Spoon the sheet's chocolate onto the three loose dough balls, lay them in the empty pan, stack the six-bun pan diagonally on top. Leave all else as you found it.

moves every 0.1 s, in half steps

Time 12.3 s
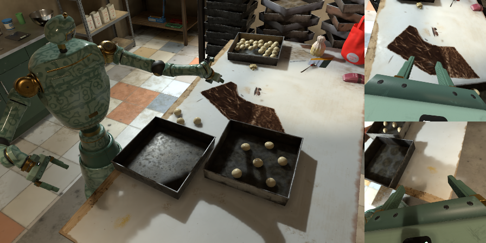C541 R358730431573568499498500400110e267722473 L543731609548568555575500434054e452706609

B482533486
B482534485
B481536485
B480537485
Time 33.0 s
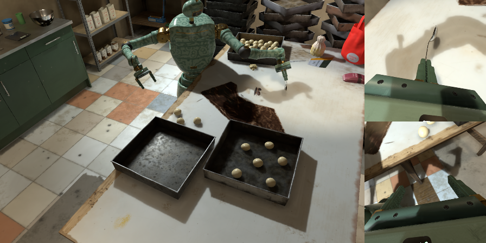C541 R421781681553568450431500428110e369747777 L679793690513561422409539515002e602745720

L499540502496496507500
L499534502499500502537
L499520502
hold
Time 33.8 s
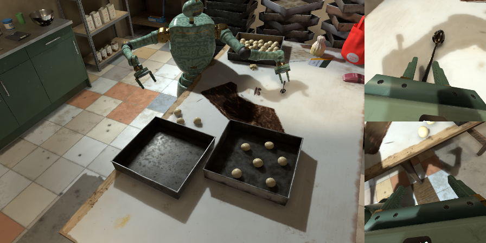C541 R421781680553568450431500428110e369747777 L679796691513561422408538514039e603748721

L496450513499504506500e508466497
L496460509498508517500
L494494499496516534500
L494522490496520547500
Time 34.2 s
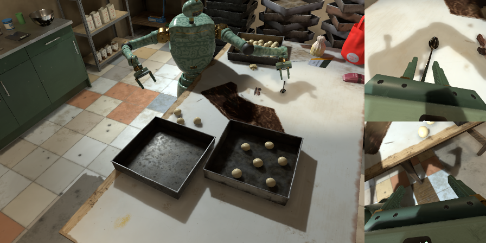C541 R421781681553568450431501428110e369747777 L678791691495560420405521521039e609741723

L496530489496518547500
L497524492499512538500
L498512495499506520500
hold
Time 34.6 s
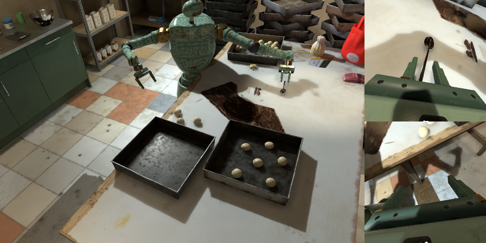C541 R421781681553568450431501428110e369747777 L677796690476556421404500529039e622743734

hold
L499498502
L499500502499500497500
L499502502496502494500
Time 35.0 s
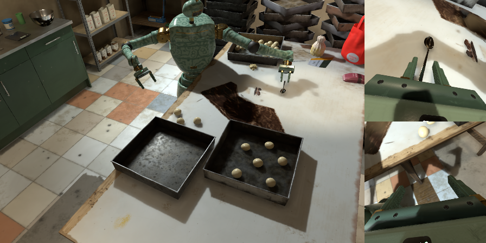C541 R421781681553568450431500428110e369747777 L677796690477556420404501529039e621743734

L499504502496504489500
L501504503496504489485
L500504500496504489500
L499504502496504489500
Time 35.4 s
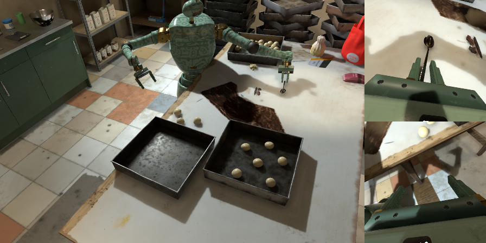C541 R421781681553568450431500428110e369747777 L677797690479556420406510532024e620744733

L499504502496504489500
L501504503496504489500
L499504502496504489500
L499504502496504491500
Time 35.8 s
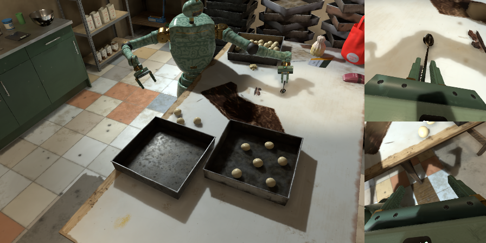C541 R421781681553568450431500428110e369747777 L677798690481555419408518534024e619745732

L500504500496502494500
L502504501
L499506502
L499508502
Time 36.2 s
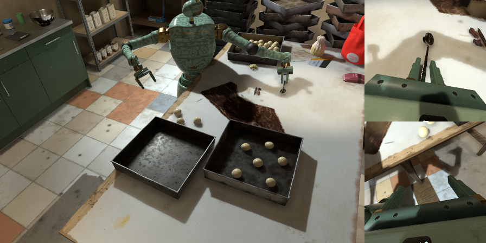C541 R421781681553568450431500428110e369747777 L677799690481554418408520534024e619746732

L499508502
L502508501
L502508501
L499508502
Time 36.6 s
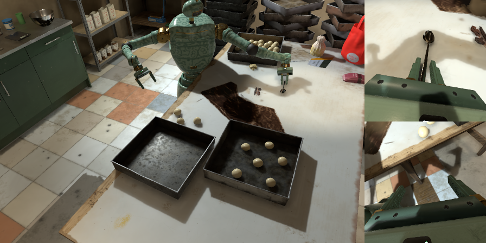C541 R421781681553568450431500428110e369747777 L677801690481554418408520534024e619747733

L499508502
L500498500
hold
hold
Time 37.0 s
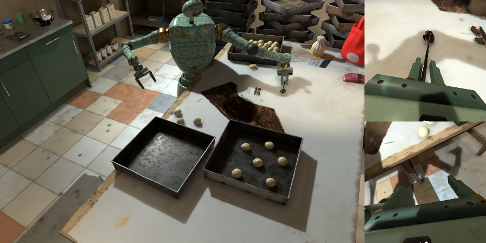C541 R421781680553568450431501428110e369747777 L677801690481554418408520534024e619747733

hold
hold
hold
L499500502500500500488
L499498502
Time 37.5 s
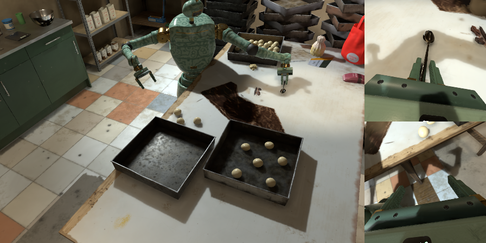C541 R421781681553568450431500428110e369747777 L677801690481555418408520534012e619747733

hold
hold
L500498500500500500488
hold
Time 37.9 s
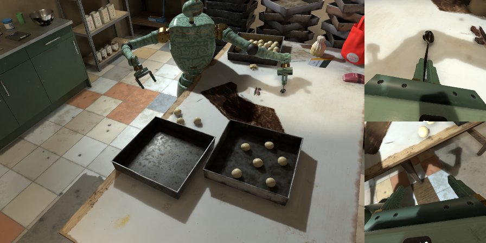C541 R421781681553568450431500428110e369747777 L677801690481555418408520534009e619747733

hold
hold
L500500500501500503500
L500500500505500516500
L502498501511500528500
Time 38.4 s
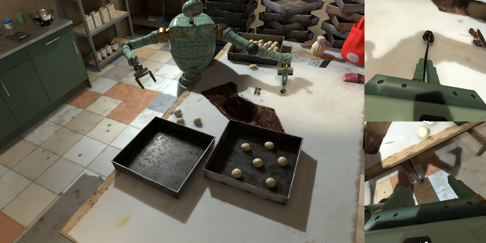C541 R421781681553568450431501428110e369747777 L677801690477555420407512535009e621747734

L504498502512500533500
L502498501511500528524
L502498501505500516500
hold
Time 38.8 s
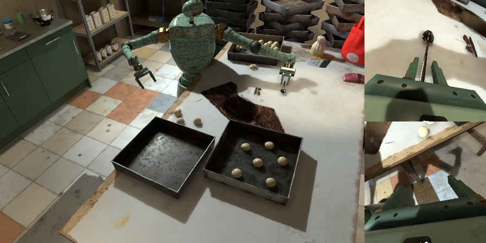C541 R421781681553568450431501428110e369747777 L678801690467556424407494536033e627748743

hold
hold
hold
hold
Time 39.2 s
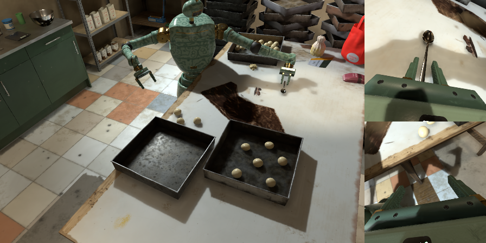C541 R421781681553568450431501428110e369747777 L678801690467556424407494535033e628748743

hold
L499498502499500497505
L502500501497500492500
L503500499496500489500
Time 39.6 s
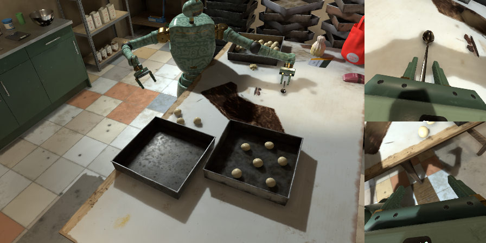C541 R421781681553568450431500428110e369747777 L678801690470556423407498535038e627748742

L502504501497500492500
L499508502
L499508502
L500508500
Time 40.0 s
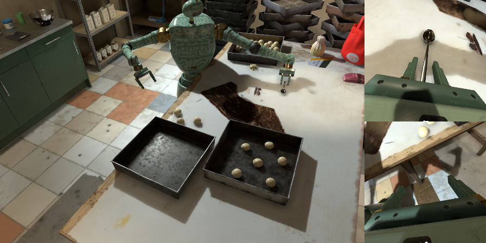C541 R421781681553568450431500428110e369747777 L678802690471556422406501535038e626749741

L500500500
hold
hold
hold
hold
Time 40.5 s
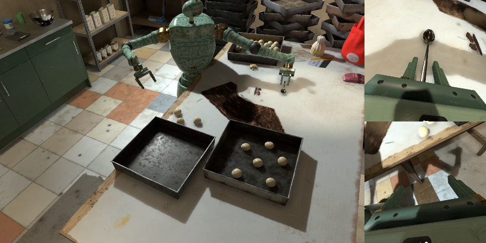C541 R421781681553568450431500428110e369747777 L678802690471556422406501535038e626749741

hold
L500498500500500500486
hold
hold
hold
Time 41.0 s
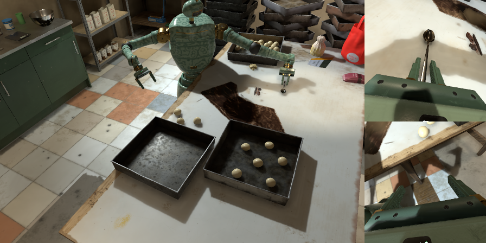C541 R421781681553568450431500428110e369747777 L678802690471556422407500535024e626748741

L501498503500500500476
hold
hold
hold
L500494500
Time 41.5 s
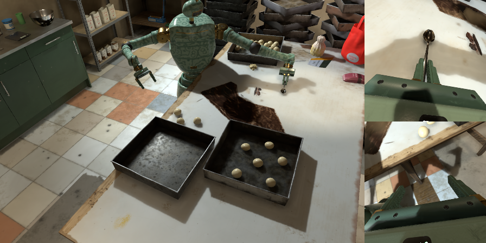C541 R421781681553568450431500428110e369747777 L678802690471556423407500535010e626748741

L500482500
L499468502
L499456502
L500458500
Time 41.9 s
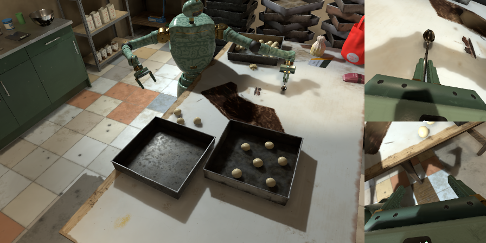C541 R421781681553568450431500428110e369747777 L678795690471556422406500535010e625744738

L498476499
hold
hold
hold
L479474501503500499500
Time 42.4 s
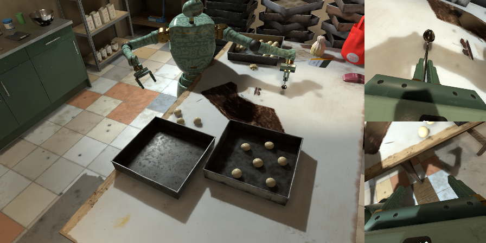C541 R421781681553568450431500428110e369747777 L678793690471556423407500536010e625742737

L453450499504500497500
L423444497505502498500
L401452497507504499500
L389460494508504497500
